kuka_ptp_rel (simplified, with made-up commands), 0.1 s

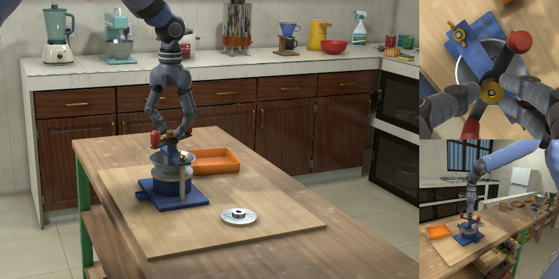R joints 147 12 -140 108 -42 43 -140, 714 -41 202, 1 0 -100, 76 -65 0, 21, tips 0 -22 176, 15 21 177, -15 23 178. Torso joints 548. Base. Camera 207 -1338 616, 41 86 -30, 90 -43 2

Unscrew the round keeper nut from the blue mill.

PTP_REL {A1 -0.91, A2 0.85, A3 1.69, A4 -0.08, A5 -2.24, A6 -0.70, A7 10.15}
GRIP(22.3)
